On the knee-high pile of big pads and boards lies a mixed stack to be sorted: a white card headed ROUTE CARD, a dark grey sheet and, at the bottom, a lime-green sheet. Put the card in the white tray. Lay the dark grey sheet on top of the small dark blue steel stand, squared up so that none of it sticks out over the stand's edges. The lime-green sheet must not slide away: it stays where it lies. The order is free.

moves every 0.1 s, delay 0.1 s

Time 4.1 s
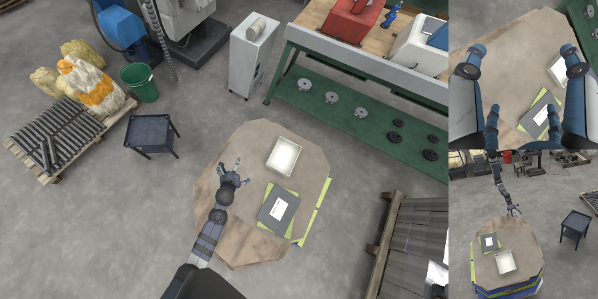C569 R514698287517584551593502464150t500414647i586500647m500586647r414500647e476639194

hold
Ri503500499r497500499
Ri511500495r489500495
Ri517500491r483500491
Ri521500487r479500487
Ri516500489r484500489
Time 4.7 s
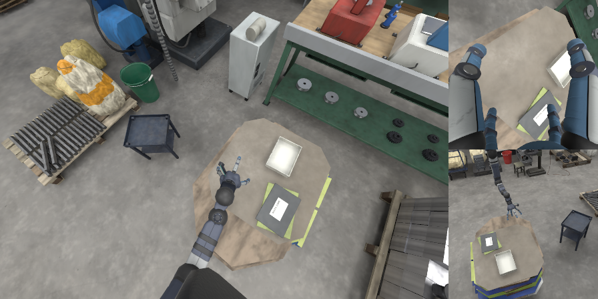C569 R513698287517584551593502464150t500414647i598500641m500586647r402500641e476639194

Ri511500492r489500492
Ri507500495r493500495
hold
Ri502500498r498500498
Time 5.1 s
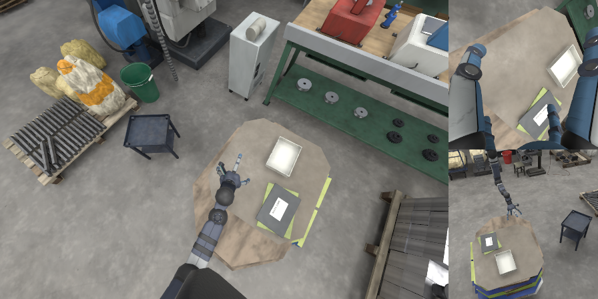C569 R514698287517584551593502464150t500414647i612500631m500586647r388500631e476639194

R492496505500493497500t500504500m500496500
R479491512499482492500t500507500m500493500
R470488516498475488500t500510500m500490500
R467487516499473488500t500510500m500490500
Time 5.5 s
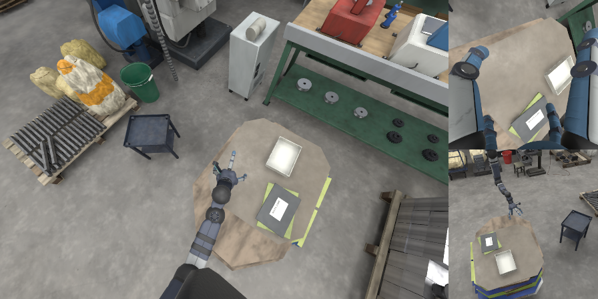C569 R507696291515583553598494481144t500420647i610500633m500580647r390500633e476639194

R466486514500474488500t500509500m500490500
R466487512500474487500t500507500m500490500
R464487511500473487500t500505500m500489500
R464487510500473488500t500505500m500489500
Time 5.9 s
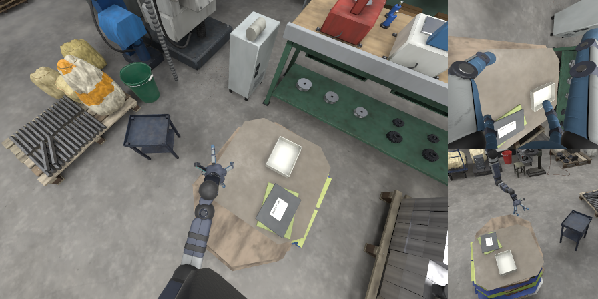C569 R492690296509581557594475521120t500431647i610500633m500567647r390500633e475639194

R463486509501474488500t500506500m500489500
R462486507502474488500t500507500m500489500
R462487504502474488500t500508500m500489500
R462487503502474487500t500508500m500489500
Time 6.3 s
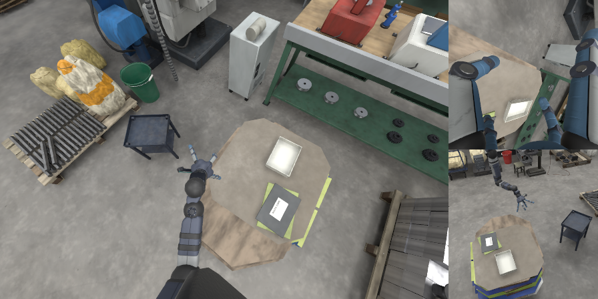C569 R476683300500579561572458555099t500439647i610500633m500554647r390500633e475639195

R460487502503474487500t500508500m500488500
R460487500503474488500t500508500m500488500
R461488497503474488500t500508500m500488500
R460488496504473488500t500509500m500488500
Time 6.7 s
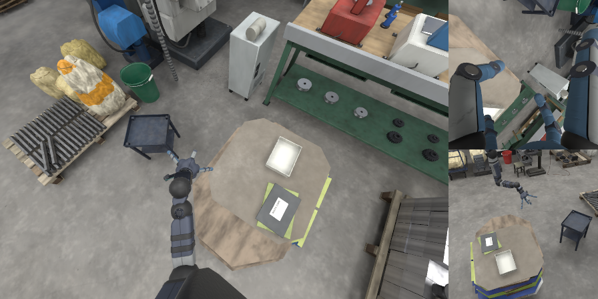C569 R458678300491578563536444575075t500449647i610500633m500540647r390500633e474639195

R459488494505474488500t500510500m500488500
R460487492505474488500t500510499m500488499
R461488490505474488500t500511499m500494499
R462487489506474489500t500511500m500495500
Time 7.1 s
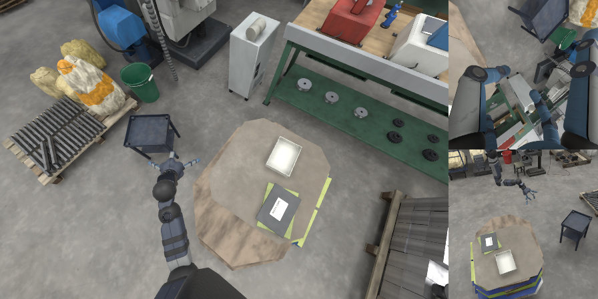C569 R440672296480576563493435576049t500461647i610500633m500527647r390500633e473639195

R471491490505481492500t500511500m500497500
R487496495t500511500
R497500499500498500500t500506498i504500497m500489496r496500497
Rt500501500i505500496m500499500r495500496
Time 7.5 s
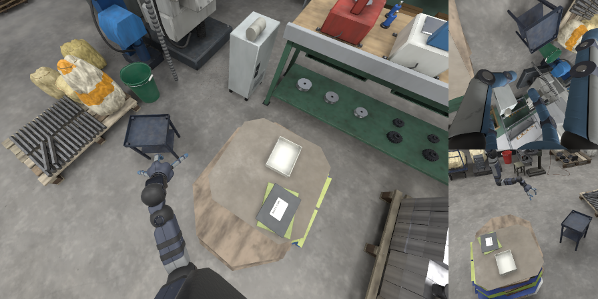C569 R431669293474574562471433568032t500475646i610500633m500523647r390500633e473639195

Rt500501501m500502501
Rt500505499i501500499m500495498r499500499
R500500500t500502500i501500499m500503500r499500499 B500499497
B500495491
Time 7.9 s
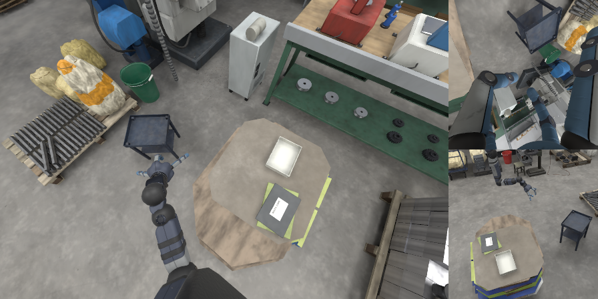C569 R431669293473574562471433568024t500478646i613500631m500518645r387500631e473639195

Ri502500498m500505502r498500498 B500489481
B500484471
B500479462
Ri503500497r497500497 B500475454
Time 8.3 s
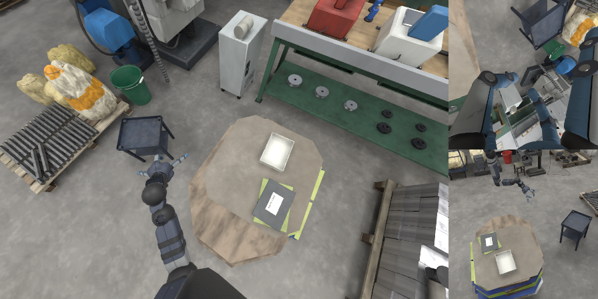C569 R431669293473574561471433568029t500477646i612500631m500523647r388500631e472639196

B499471447
B499467440
B499463434
B499461429
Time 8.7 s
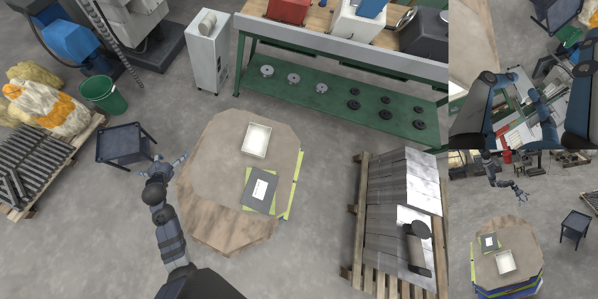C569 R430669293473574561471433568030t500477646i612500631m500523647r388500631e471639196

B498459425
B498457422
B498456421
B498456420
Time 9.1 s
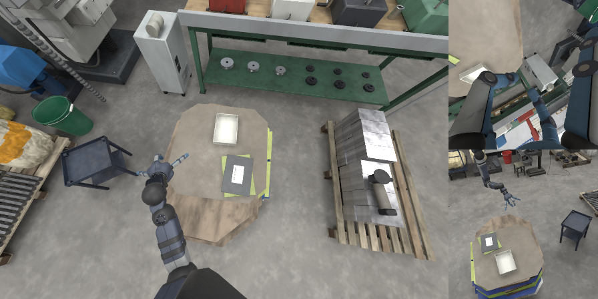C569 R431669293473574561471433568030t500477646i612500631m500523647r388500631e470639196

B498457421
B498458422
B498459425
B498461430
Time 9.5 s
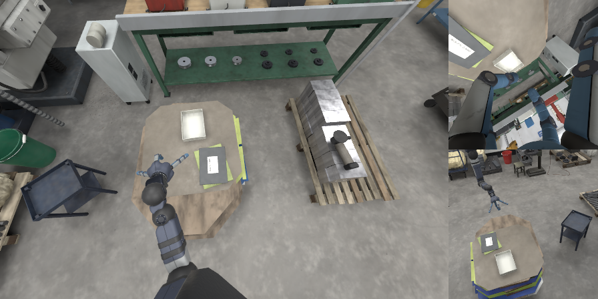C569 R431669293473574561471433568030t500477646i612500631m500523647r388500631e470639196

B499464435
B499468441
B499472448
B499476455
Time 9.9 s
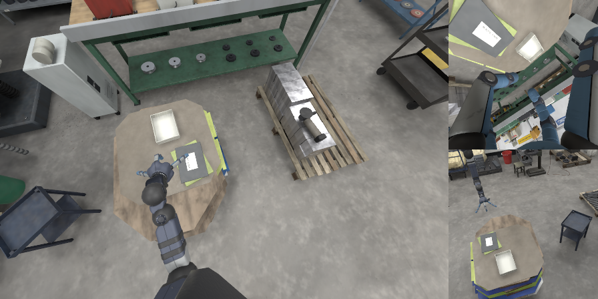C569 R431669293473574561471433568030t500477646i612500631m500523647r388500631e471639196

B500480463
B500485473
B500490482
B500495491
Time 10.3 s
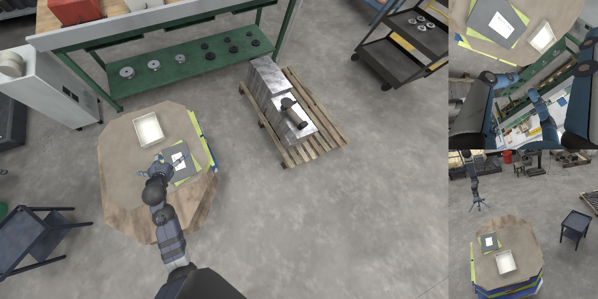C569 R431669293473574561471433568030t500477646i612500631m500523647r388500631e472639195

hold
hold
hold
hold
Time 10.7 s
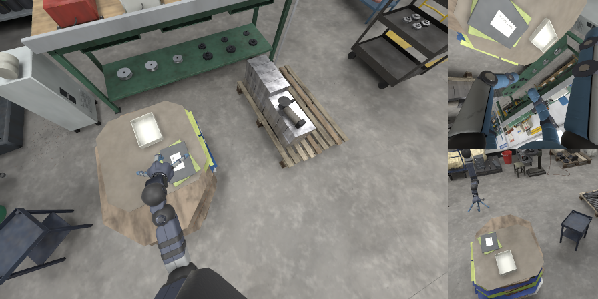C569 R431669293473574561471433568030t500477646i612500631m500523647r388500631e473639195

hold
R500501500
R500505500e500505500
R500509500e500510500
R500513500e500514500
R500516500e500517500
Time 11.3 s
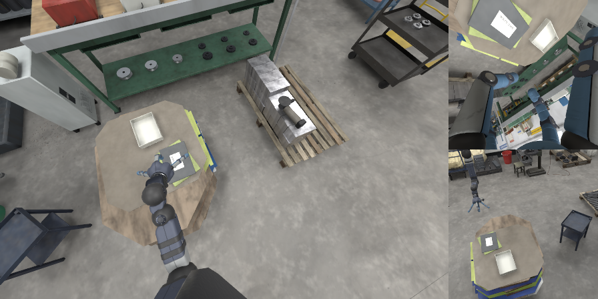C569 R431669293473574561471433568030t500477646i612500631m500523647r388500631e473640195

R500520500e500520500
R500524500e500521499
R500526500e501521499
R500524500e500521499
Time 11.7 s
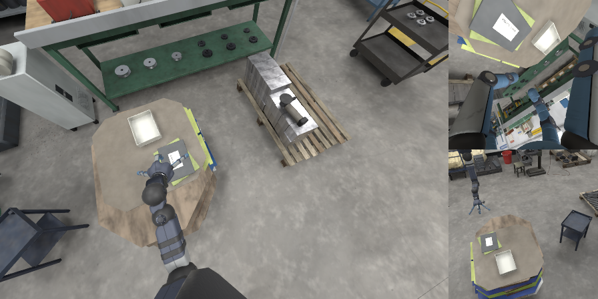C569 R431670293473574561471433568030t500477646i612500631m500523647r388500631e473639195

R500521500e500521500
R500520500e500521500
R500520500e500521500
R500521500e500521500
